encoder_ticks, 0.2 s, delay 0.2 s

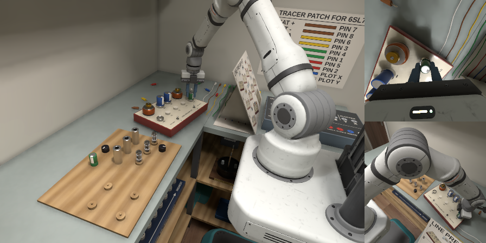R joints 44 45 92 0 43 20, 483 -411 80, 0 0 -100, -90 -44 0, 25. Torso joints 521. Base. Camera 174 556 537, 29 -80 -52, -93 -37 6
2550,2559,3093,2046,2540,2275,25,521,0,0,2048

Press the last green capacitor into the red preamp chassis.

2550,2558,3093,2046,2542,2276,35,521,0,0,2048
